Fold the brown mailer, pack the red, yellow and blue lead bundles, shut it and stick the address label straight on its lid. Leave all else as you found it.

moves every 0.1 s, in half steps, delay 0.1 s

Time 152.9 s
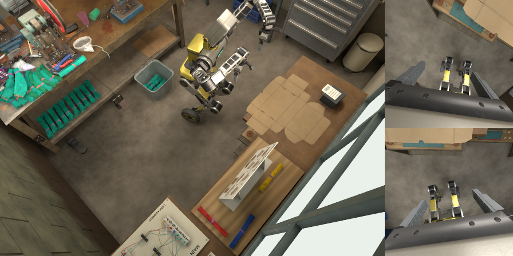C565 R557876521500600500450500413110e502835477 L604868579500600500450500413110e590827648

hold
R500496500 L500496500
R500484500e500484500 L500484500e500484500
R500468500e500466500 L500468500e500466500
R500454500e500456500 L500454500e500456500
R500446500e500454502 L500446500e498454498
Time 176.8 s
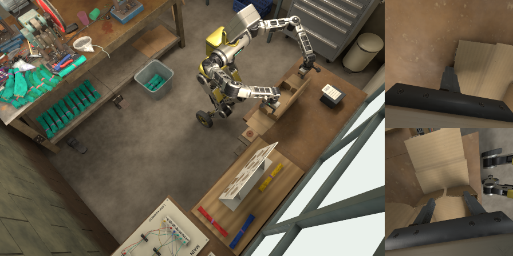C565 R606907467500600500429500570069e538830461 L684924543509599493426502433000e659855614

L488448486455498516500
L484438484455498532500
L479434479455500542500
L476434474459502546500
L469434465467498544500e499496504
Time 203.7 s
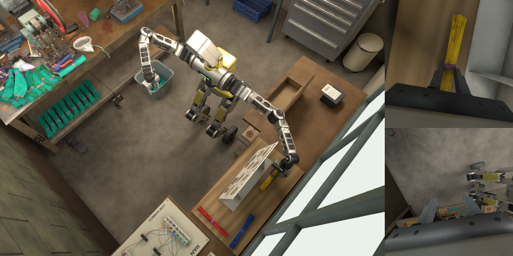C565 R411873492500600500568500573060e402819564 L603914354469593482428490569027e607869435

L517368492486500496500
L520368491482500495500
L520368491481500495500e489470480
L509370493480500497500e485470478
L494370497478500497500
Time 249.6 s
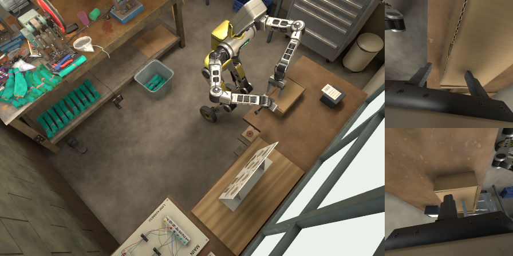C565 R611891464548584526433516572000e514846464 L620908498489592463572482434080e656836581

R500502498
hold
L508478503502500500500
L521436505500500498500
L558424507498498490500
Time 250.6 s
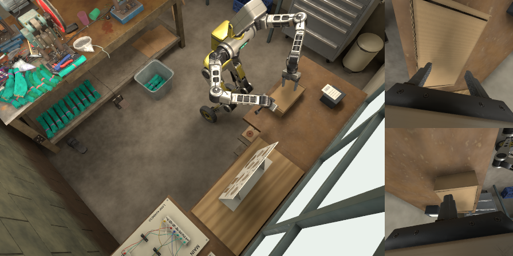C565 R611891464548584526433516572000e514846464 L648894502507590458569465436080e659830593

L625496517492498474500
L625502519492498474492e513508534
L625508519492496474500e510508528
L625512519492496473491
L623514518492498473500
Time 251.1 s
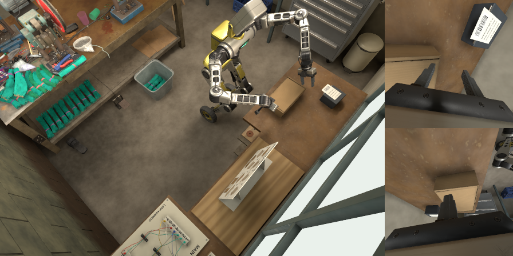C565 R611891464548584526433516572000e514846464 L681895507529583452560445442055e663832603

L623514518492498474494
L613524515493496477500
L599542511493496481500
L568540504496498487500
L530520502499500494500
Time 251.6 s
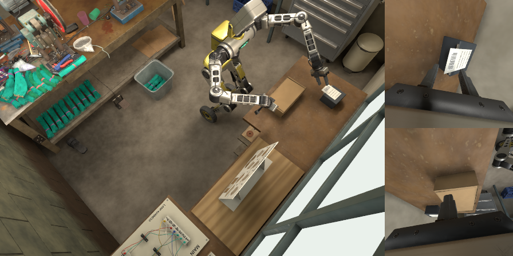C565 R611891464548584526433516572000e514846464 L711902511546572448548430447049e666840606

hold
hold
L501500496
L506502487498500500500
L512502475
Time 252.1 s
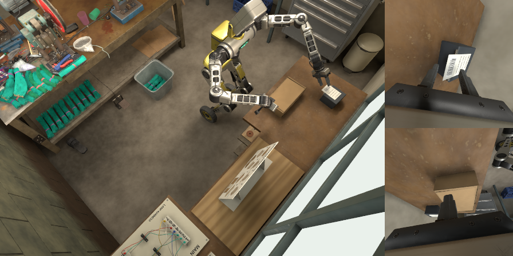C565 R611891464548584526433516572000e514846464 L713903510547571447547430447049e666842605

L516502474
L513502480500500500490
L508500489
L505498497
hold
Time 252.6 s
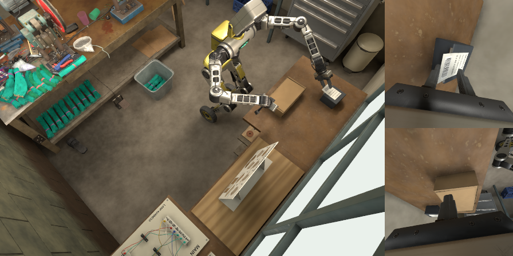C565 R611891464548584526433516572000e514846464 L716903505547571447547429447040e665844599

L502498500500500500480
L502496500
L505496497500500500480
hold
L500494500
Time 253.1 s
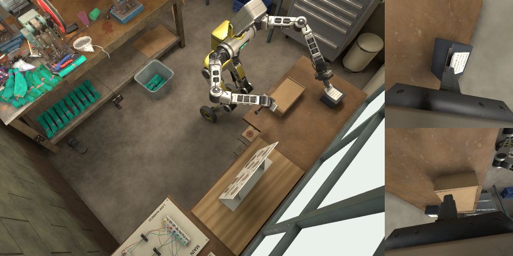C565 R611891464548584526433516572000e514846464 L716902505547571447547429447000e665844599

L500490500
L500472500
L503428496e493464505
L497398495
L460408496
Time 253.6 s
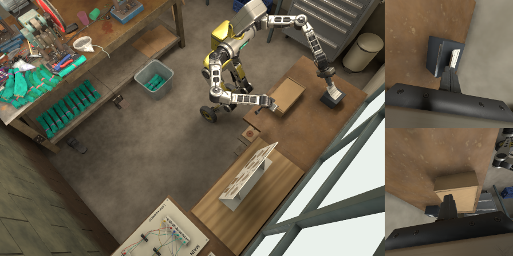C565 R611891464548584526433516572000e514846464 L717892505547571447547429447000e665840600

L422442492500498500500
R500500500 L396476491500496500500
L382492489500496500500
L378500488500496500500
L378500488500496500500
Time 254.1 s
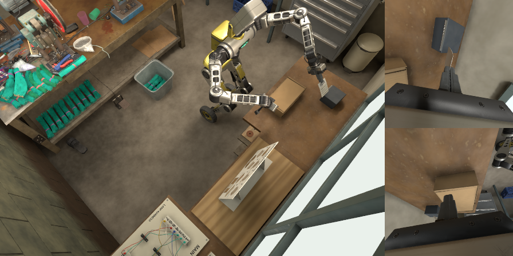C565 R611891464548584526433516572000e514846464 L693881503548570448548429448000e662828602

L376502488500496500500e476466470
L376502490
L378500490502496502500
L378500488502496502500
L378502488500496500500
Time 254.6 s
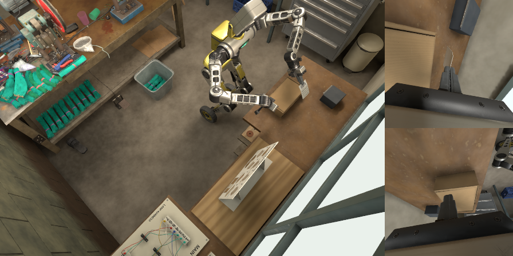C565 R611891464548584526433516572000e514846464 L660881500550571450550429450000e656821594

L386502489500496500500
L428500493
L474500498
hold
hold
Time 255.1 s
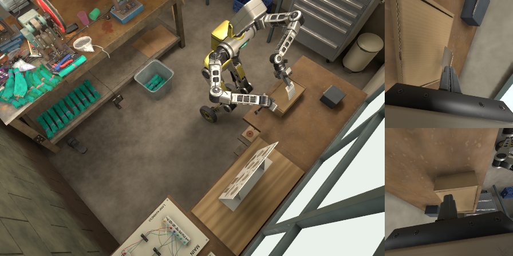C565 R611891464548584526433516572000e514846464 L641881498551571451551429451000e648817583

R533502521504498503500 L500520500e499504494
R568502543507498505500 L500540502e500512488
R587504553509496507500 L493548509
R583502551507496509500 L483546518
R581502551507496509500 L479542519
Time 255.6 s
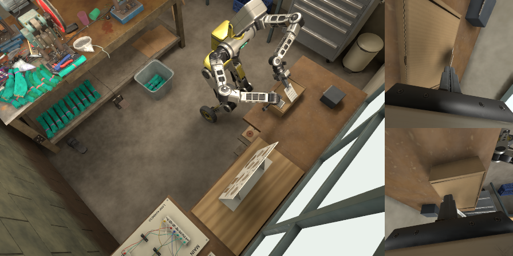C565 R625892472544584531431510571000e527846464 L640889499551571451551429451000e648819581

R583504551507498507500 L481542517
R581510553507498507500e594500534 L488538512
R577516554507498505500e589506538 L491534509
R563536554504498503500e570518533 L495530505
R545558549e545524525 L498524502
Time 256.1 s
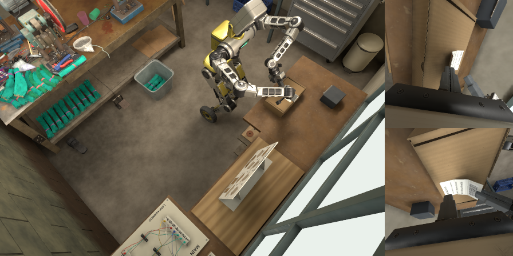C565 R646894486537585538428500570000e552846472 L636899503551571451551429451000e649824578

R524560530e525528512 L498514502
R509544509e510522503 L498504500
R500522500
L500502500500500500514
hold
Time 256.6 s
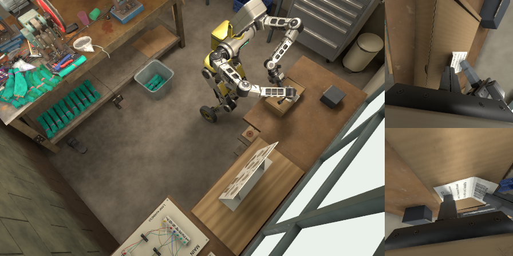C565 R651905492538584538428501570000e559851475 L636901503551571451551429451000e649826577

hold
hold
L498498502
L488484512
L476466523
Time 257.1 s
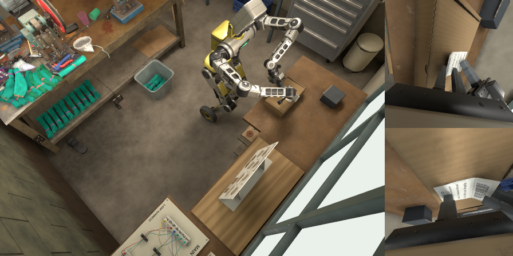C565 R651905492538584538428501570000e558851475 L635901504551571451551429451014e649826577

L474450528
L477446531504502501509e492456527
R495496503 L501456545520520499500
R488486510 L528470557536542499509
R476484525 L543476565544554501500
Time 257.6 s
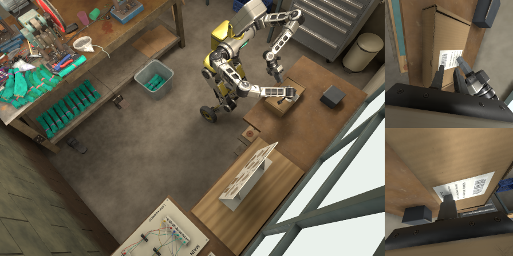C565 R650904492537585538428500570000e558851475 L632889513546575452545434440032e649817585

R464496535 L543476567542558500509
R470514526 L541476565538560502500
R484522512 L543476565536562503510
R495518503 L545476567534564505500
R498508502 L543474567529566506509
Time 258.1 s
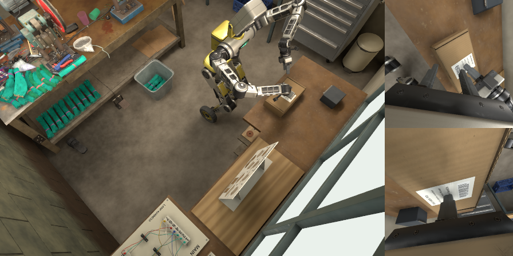C565 R644905498538584538428501570000e552849472 L643883531522591464502462407051e658817613

R495496505 L543474567525568508500
R488486512 L539476562521564509500
R474484526 L524486540513542506500e502514529
R462496535
R470514526
